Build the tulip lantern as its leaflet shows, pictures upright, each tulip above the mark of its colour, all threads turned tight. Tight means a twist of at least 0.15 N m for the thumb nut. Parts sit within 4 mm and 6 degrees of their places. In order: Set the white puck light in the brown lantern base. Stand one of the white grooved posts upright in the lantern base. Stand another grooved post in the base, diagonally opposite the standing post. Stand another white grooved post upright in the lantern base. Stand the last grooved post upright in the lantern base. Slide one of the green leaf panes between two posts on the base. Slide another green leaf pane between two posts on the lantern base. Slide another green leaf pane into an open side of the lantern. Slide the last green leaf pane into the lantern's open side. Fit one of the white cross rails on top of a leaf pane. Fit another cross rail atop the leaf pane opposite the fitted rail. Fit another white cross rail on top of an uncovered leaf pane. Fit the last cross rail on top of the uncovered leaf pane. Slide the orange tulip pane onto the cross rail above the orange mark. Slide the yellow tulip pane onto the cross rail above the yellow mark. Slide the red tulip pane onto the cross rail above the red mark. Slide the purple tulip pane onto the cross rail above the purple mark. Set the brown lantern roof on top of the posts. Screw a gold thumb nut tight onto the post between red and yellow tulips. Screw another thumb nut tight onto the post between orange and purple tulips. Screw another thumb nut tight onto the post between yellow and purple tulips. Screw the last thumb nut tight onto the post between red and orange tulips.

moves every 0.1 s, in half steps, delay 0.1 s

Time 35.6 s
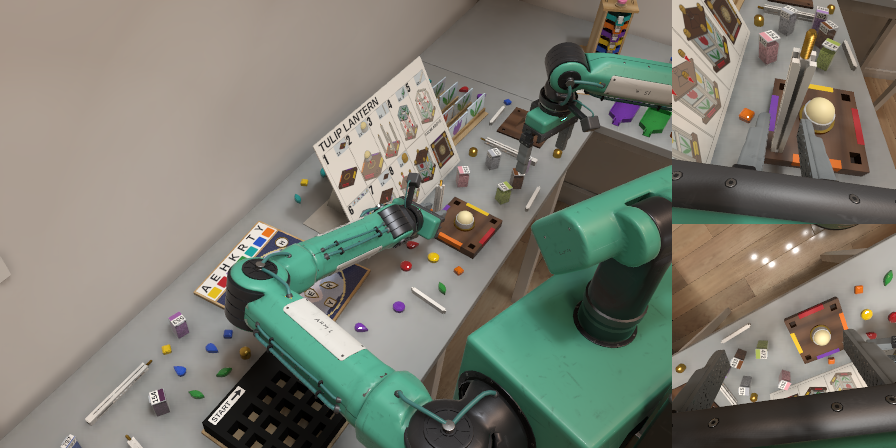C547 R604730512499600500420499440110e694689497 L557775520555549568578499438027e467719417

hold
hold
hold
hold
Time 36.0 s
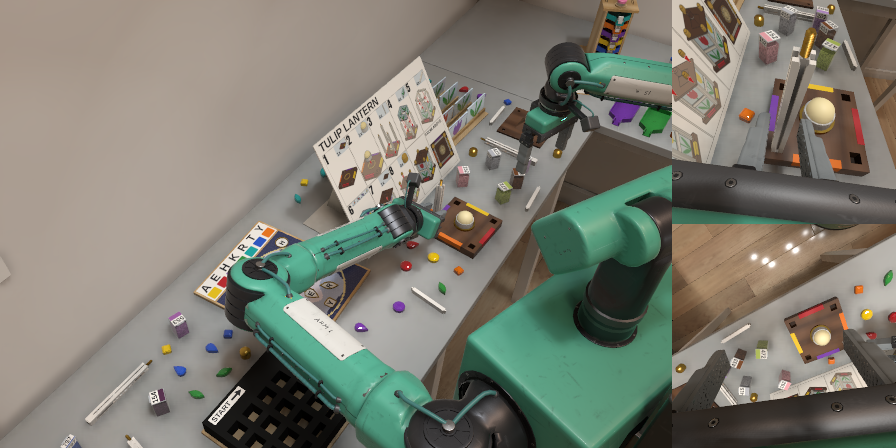C547 R604730512499600500420499440110e694689497 L557775520555549568578499438027e467719417

hold
hold
hold
hold
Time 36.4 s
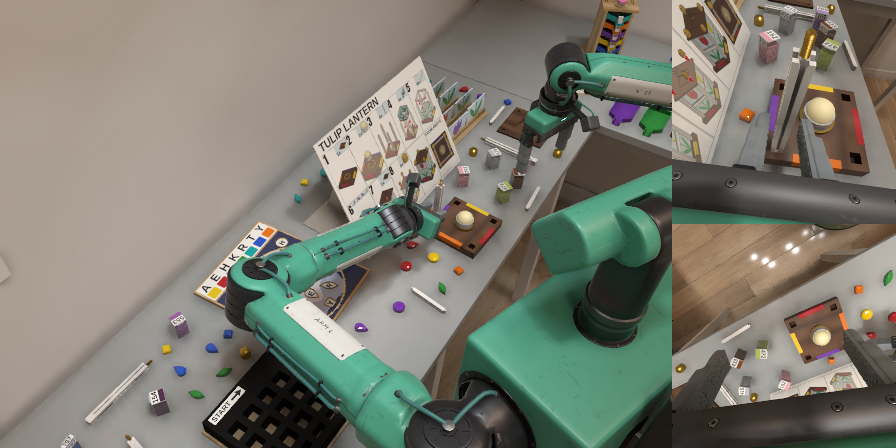C547 R604730512499600500420499440110e694689497 L557775520555549568578499438027e467719417

hold
hold
hold
hold
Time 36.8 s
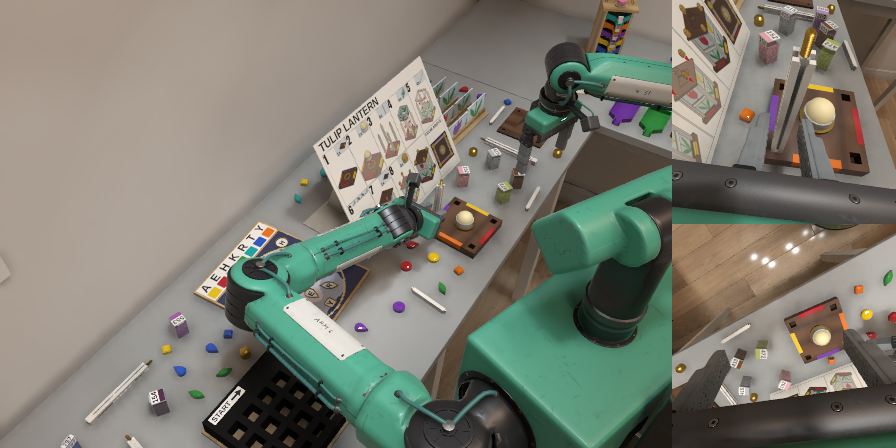C547 R604730512499600500420499440110e694689497 L557775520555549568578499438027e467719417

R516498488500500500460 L493488488
R531498477500500500460 L483476477
R536506472501500498460 L469462461499496502500
R533512476501500498460 L454454447497492503500
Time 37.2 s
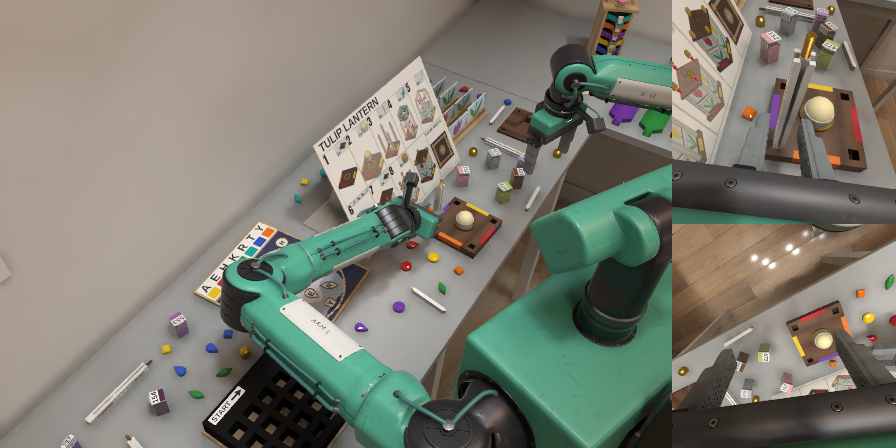C547 R609730509499600500420499440074e699693494 L554772517554549568578499438027e462717413

R519508484500500500474 L428462434490488506500e444468438
L411478423487482509500e439468424
L404492415485478511500e443470419
L401496412481476509500e449470418
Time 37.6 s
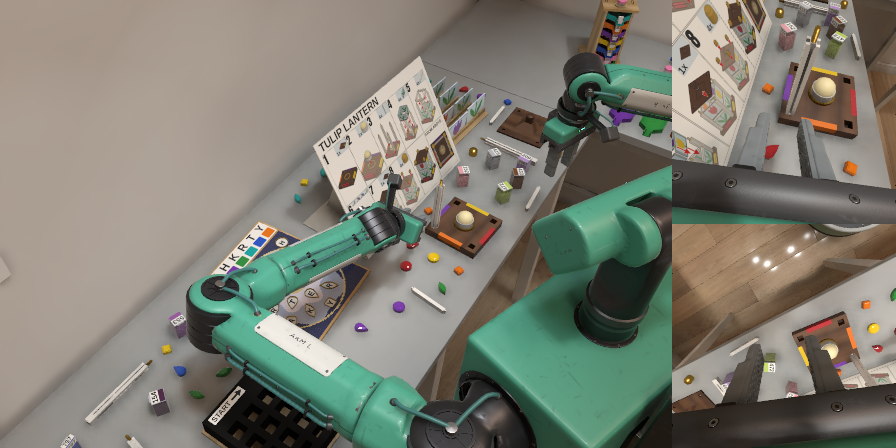C547 R612732507499600500420499440041e701695492 L538765502543557570585500448027e449711396

L401500412479474511500
L401504412479472511500
L399506412477470508500
L400508410475470508500
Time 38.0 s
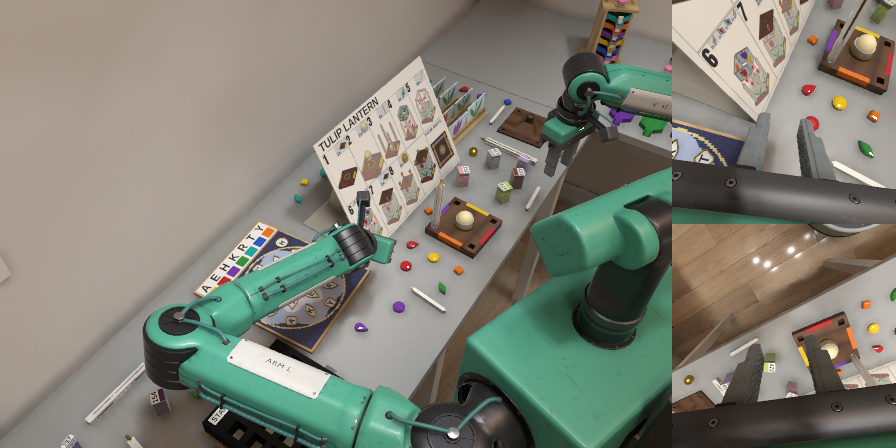C547 R612732507499600500420499440041e701696492 L516766484524570567594500466027e440705377

L398508409473468507500
L400508408472468505500
L400510408470468503500
L400510408470466503513
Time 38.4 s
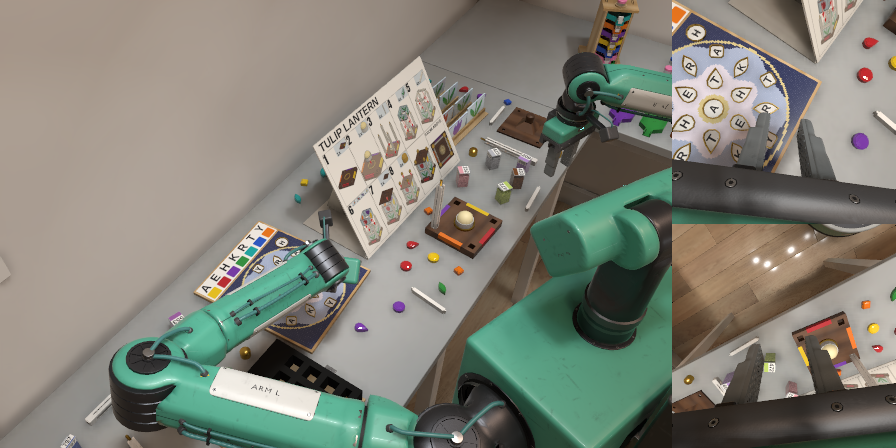C547 R612732507499600500420499440041e701696492 L494767465507583556599500489027e436699359

L400508408471464501500
L403510406469466498500e496486422
L403510404470466496500e499490423
L403510404472466495500e503494424
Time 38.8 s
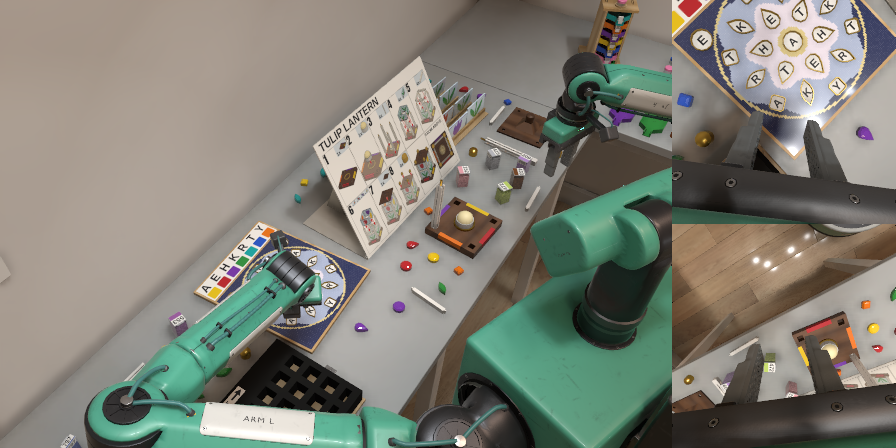C547 R612732507499600500420500440041e701695492 L472769445495593537599500514040e435697341

L405510405473466493500
L405508407473466493500
L405508407473468491500
L406508407476470490500
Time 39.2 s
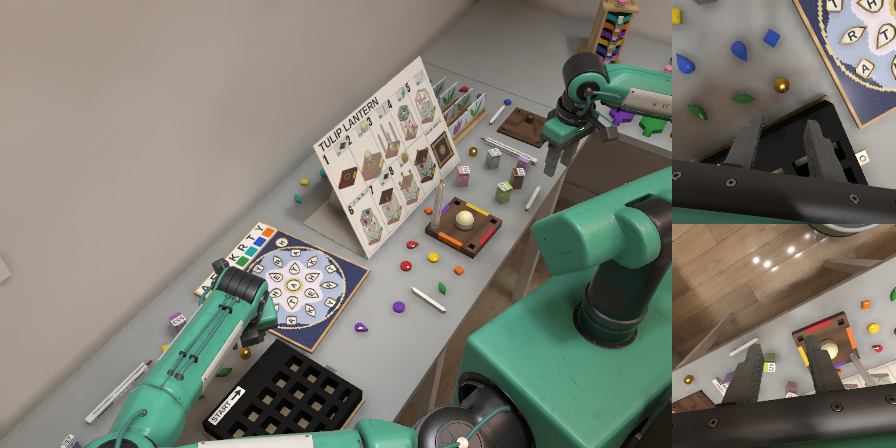C547 R612732507499600500420500440041e701695492 L452771425493598517592500539040e437698324

L408506408478470488500e512508445
L408506408478472488500e512506456
L410504408480474489500e512506464
L412506411482474489500
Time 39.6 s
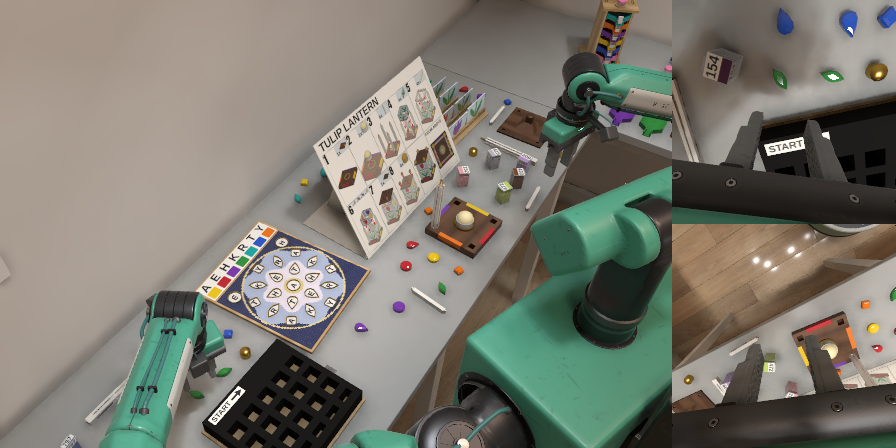C547 R612732507500600500420500440041e701695492 L431773405501600500582499558040e440700313

L415502416486478490500
L423500424488482491500
L444500444491488494500
R502500499 L467500467495494497500
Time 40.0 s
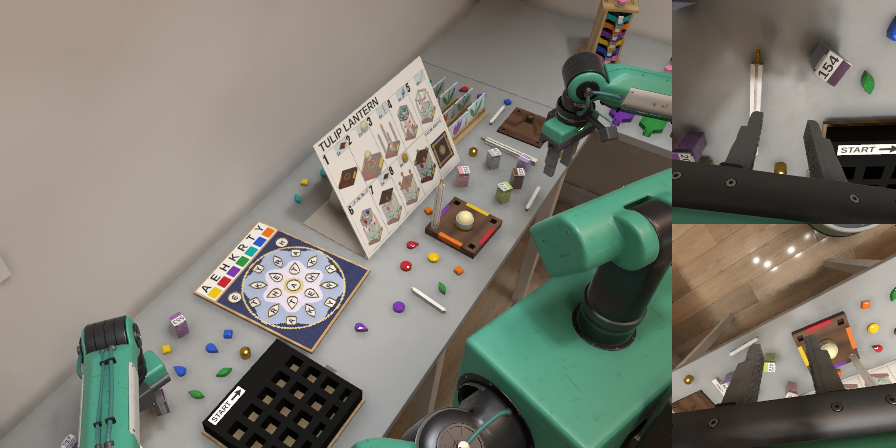C547 R612732507500600500420500440041e701695492 L414774388510599491572499570040e441703307

L486498484
L497498495
hold
hold
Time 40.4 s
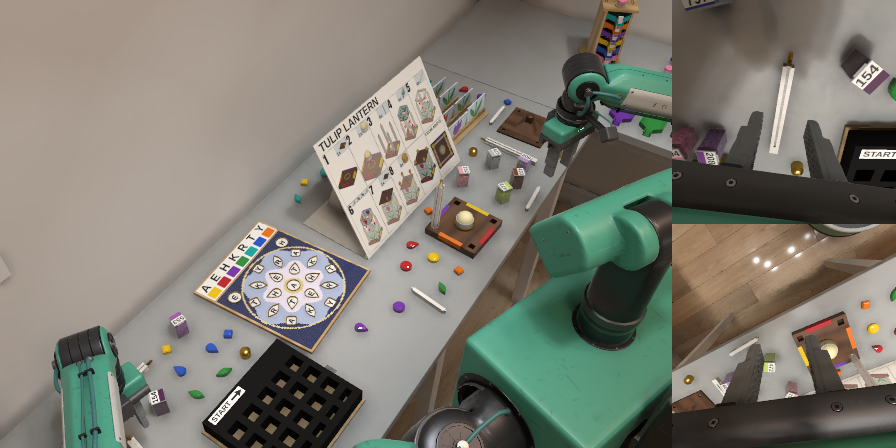C547 R612732507500600500420500440041e701695492 L410774385511599490571500571040e442703307

hold
hold
R502498499 L504498501
L504498501500498500500
R502498499
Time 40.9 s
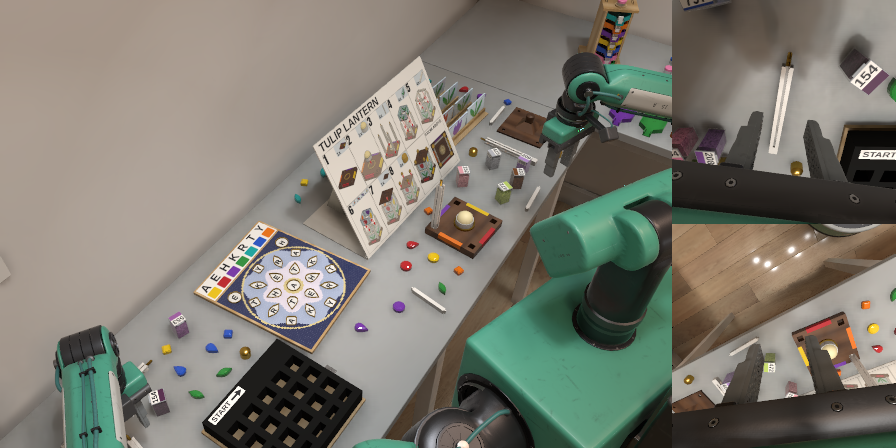C547 R612732507500600500420500440041e701696492 L411774386511599489570500571040e441703307

hold
hold
L505504495495500497481
L509514490488500489500
L514526485480500480500e484492543
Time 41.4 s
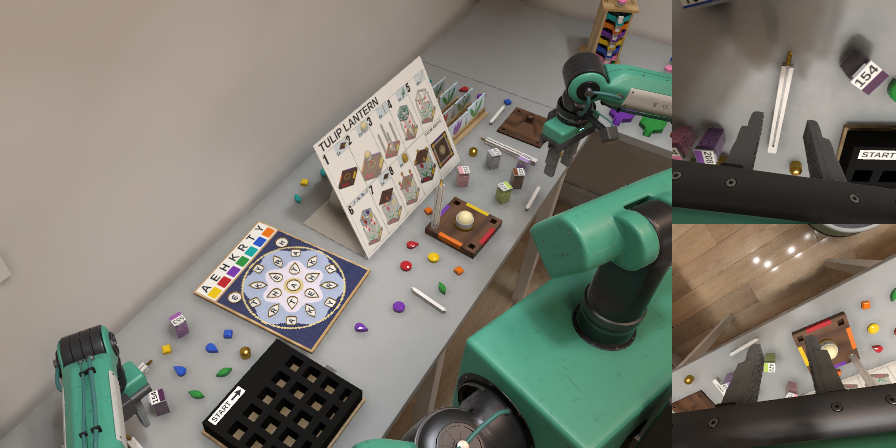C547 R612732507500600500420500440041e701696492 L411775385513598487570500571022e441703309

L517538482472498472500e480496561
L517542482472498472500e481500565
L515544483477500475500
L509540488485500486500
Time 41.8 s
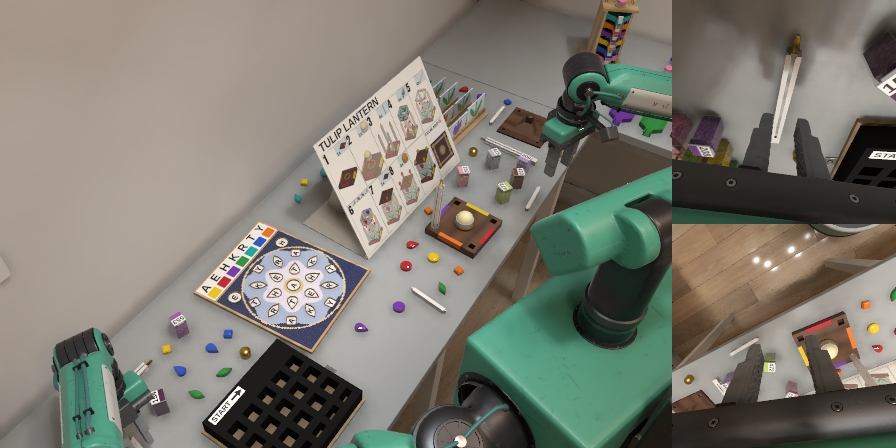C547 R612732507500600500420500440041e701695492 L414784382532590469570500572021e437703321

L504538493
R503498497 L501528496
L502518499
L502510501
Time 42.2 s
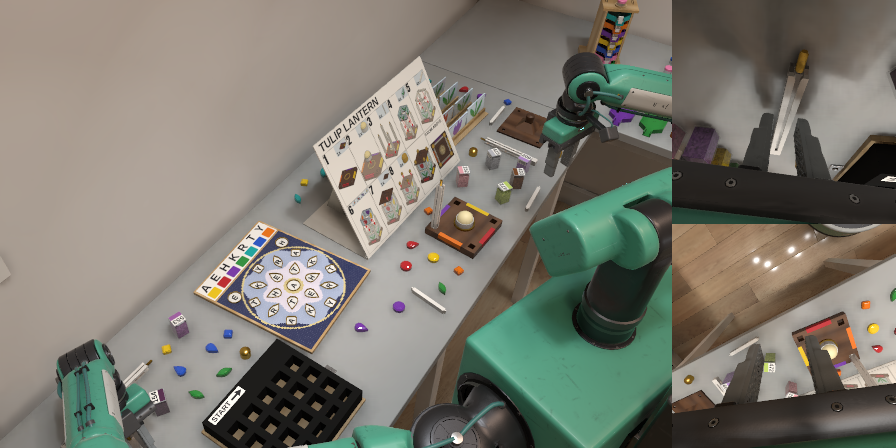C547 R612732507500600500420500440041e701695492 L415791380536586465570500572021e436705324

L500504500500500500479
L501500498
hold
hold
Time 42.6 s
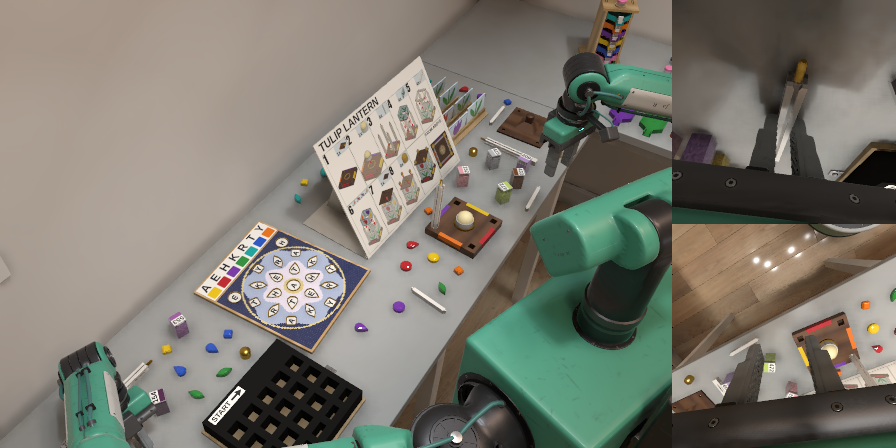C547 R612732507500600500420500440041e702695492 L415792381536587465570500572013e436706325

hold
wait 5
L501482498
L502460499502500501500
L510428503505506503500
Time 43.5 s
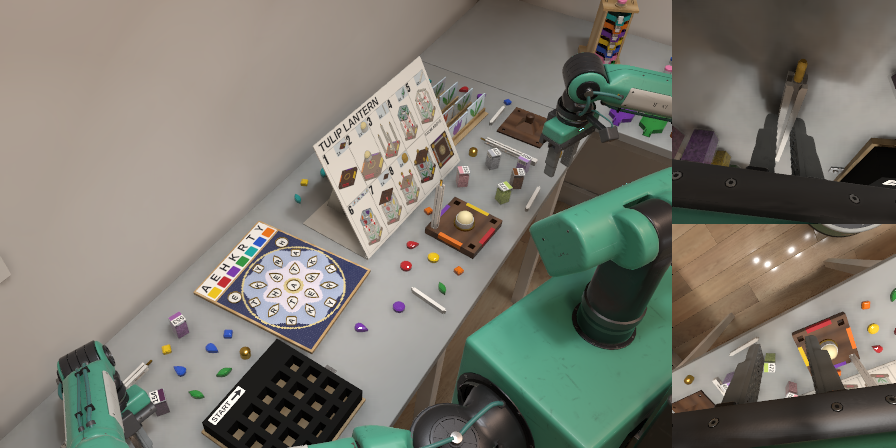C547 R612732507500600500420500440041e701695492 L415789380536587465570500572013e436705323

L522402510510512509500e510472463
L548400523515520514500e514472456
L573412536522526518500e516478455
L591430547526532519500
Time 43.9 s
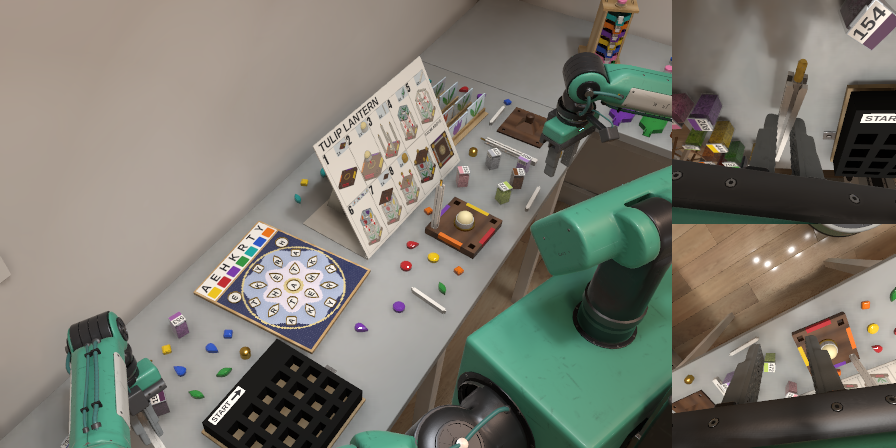C547 R612732507500600500420500440041e702695492 L425769385521594472579500561013e440700312

L601444555530534518500
L606458563533536517500
L608466568537538516500
L609472572540540513500e498488508
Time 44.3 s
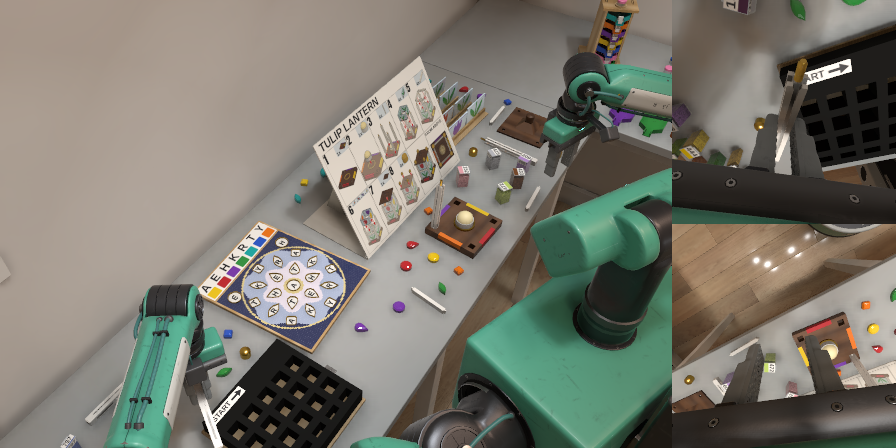C547 R612732507500600500420500440041e701695492 L447759398502600493593501537013e441699309

L613476575543542511500e495488513
L614478577546542508500e494488523
L616482580547542504500e490492529
L615484582548544500500e490492539
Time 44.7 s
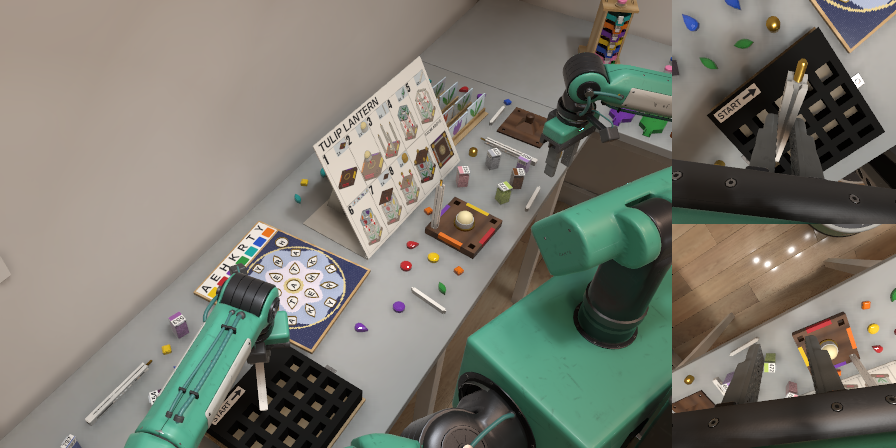C547 R612732507500600500420500440041e701695492 L468754412497598521599501511013e440696312

L616486584547544496500
L616486584545542493500
L616488584546542491500
L616490584543540486500e485508583
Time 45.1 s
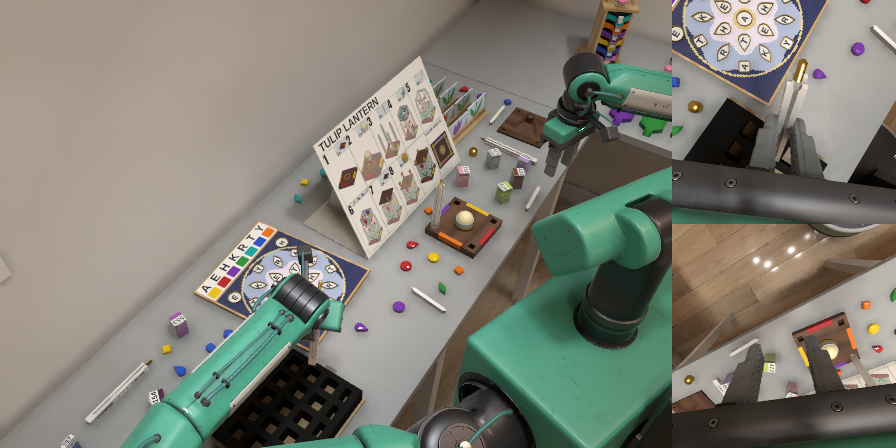C547 R612732507500600500420500440041e701695492 L496751433513583554597501475013e437696326

L616492584539540483500e489514598
L614494586537536485500e489526607
L614496586533534484500
L612496585529532483500
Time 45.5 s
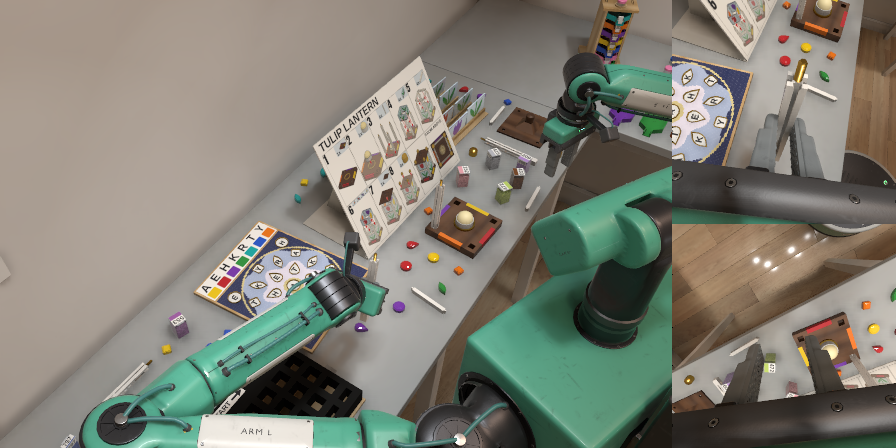C547 R612732507500600500420500440041e702695492 L521749451538563567586501450013e435700349

L610500585525526482500
L605504588516518488500
L601508588508510494500
L598508590
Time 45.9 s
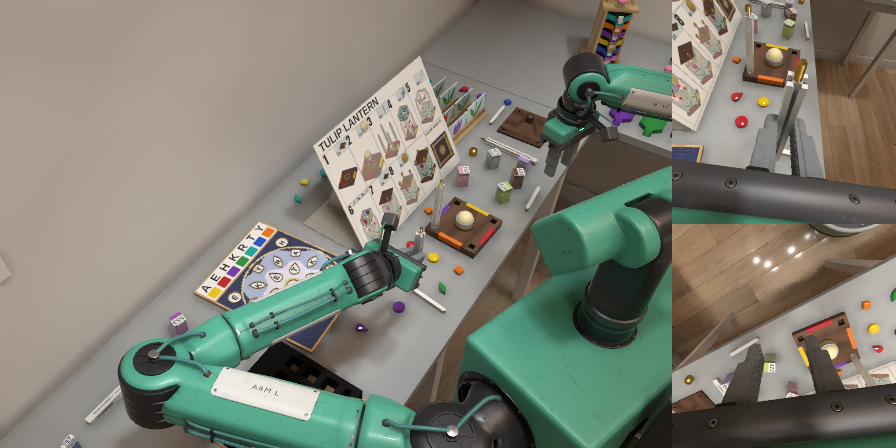C547 R612732507500600500420500440041e702695492 L544750470553551567578500438013e440710378

L596510591502500499500e563548630
L594512593e573544623
L591516594e582536614
L589516596
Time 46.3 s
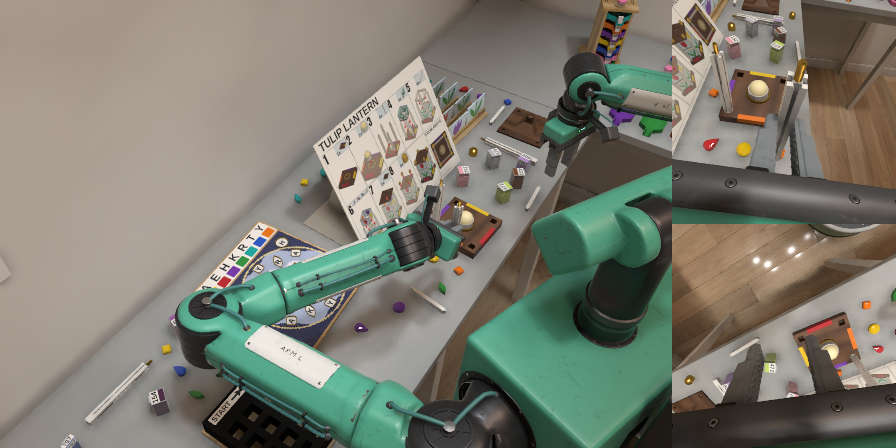C547 R612732507500600500420500440041e702695492 L565752490554550567578500437013e455718405

L586518597
L581520594
L576524590e588516573
L567528584e587520562
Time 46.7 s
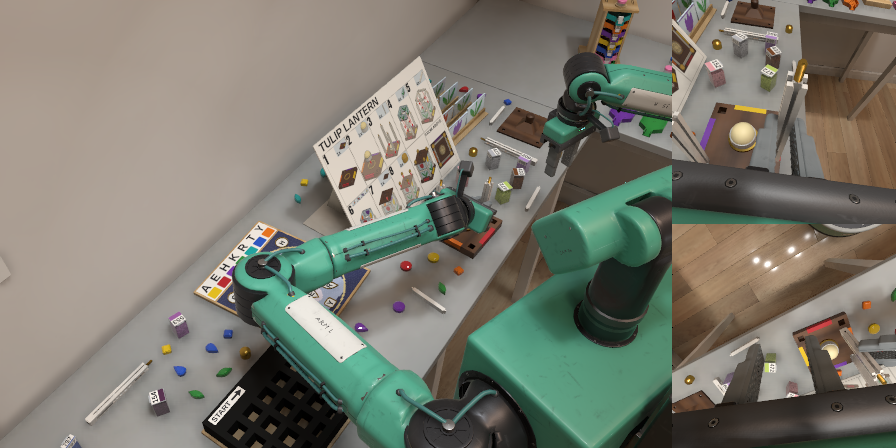C547 R613732507500600500420500440041e701695492 L582756511554550567578500437013e474720423

L558530577e583518553
L543528557
L526522534
L511514515
